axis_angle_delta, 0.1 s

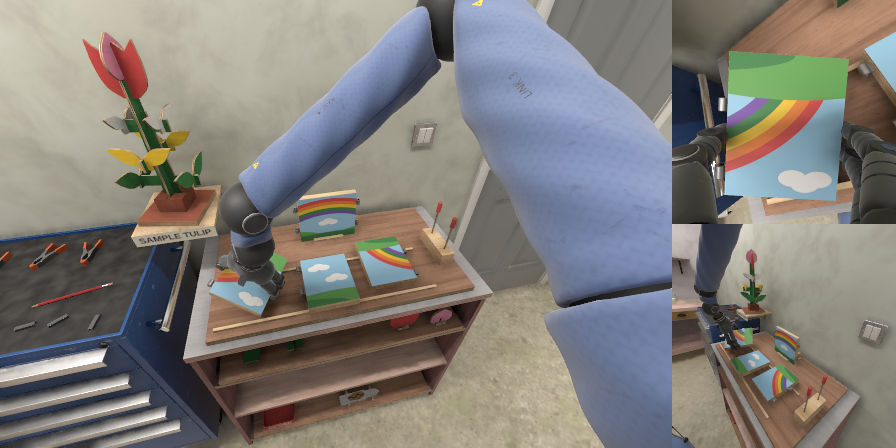R 666 143 97, 47 23 -85, -32 -85 -41, 136, tips 0 -80 178, 15 79 179, -15 79 179. Base. Head -9 39. Camera 142 -16 688, 77 -12 -63, -15 -99 0

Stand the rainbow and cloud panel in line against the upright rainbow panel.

position: -1.3 -0.2 0.9; rotation: 0.68 -0.10 -0.73 8.9; gripper: 12.2; thumb: 0.0 3.2 0.3; index: 0.0 -2.8 0.3; middle: 0.0 -2.6 0.3
base: 0.0 0.0 0.0
